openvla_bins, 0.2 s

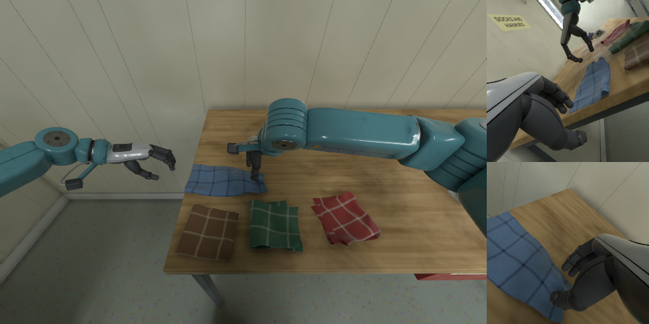R 25 20 492, -11 76 64, -8 -65 76, 38, tips 15 21 124, 21 73 125, 4 73 125. L -239 28 518, 41 56 73, -84 54 6, 43, tips 15 -18 124, 21 -76 125, 4 -76 125. Base. Head 0 45. Camera 1226, 0 -71 -71

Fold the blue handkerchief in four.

136 131 134 141 143 122 89 128 130 128 128 127 128 128 128 128 126 131 132 134 144 125 116 128 128 128 128 128 128 128 128 128 128 128 128 128 128
